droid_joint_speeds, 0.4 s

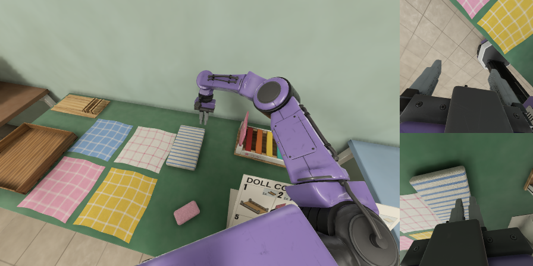R joints 104 16 38 50 -7 -91 73, 611 -203 119, -22 13 -97, -53 -85 0, 13. L joints 94 113 118 125 -3 -159 85, 272 472 351, 0 0 -100, 0 -100 0, 94. Torso joints 758. Base. Head -18 52. Camera 122 -23 687, 59 -19 -79, -31 -95 0

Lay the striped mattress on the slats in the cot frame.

[0.14, -0.25, -0.40, -0.19, 0.09, 0.25, -0.22, 0.86, 0.00, 0.00, -0.01, 0.00, 0.00, 0.00, 0.00, 0.00, 0.001, 0.000, 0.000, 0.000, 0.00, 0.00]
